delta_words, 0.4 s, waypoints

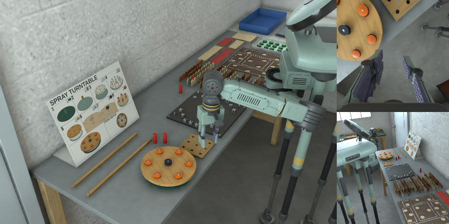R 144 823 1023, 0 100 1, 96 0 29, 40. Base. Camera 992, 0 56 83, 100 1 0

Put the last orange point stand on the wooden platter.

done
